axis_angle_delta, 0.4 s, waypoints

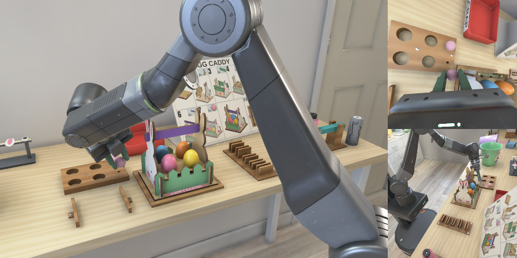R 596 280 850, 38 -30 -88, 19 -90 39, 28. Base. Camera -161 417 1269, 83 -39 -40, -43 -90 1

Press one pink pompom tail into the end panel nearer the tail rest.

position: -2.0 0.0 0.1; rotation: -0.58 0.57 0.58 26.1; gripper: 0.0
base: 0.0 0.0 0.0
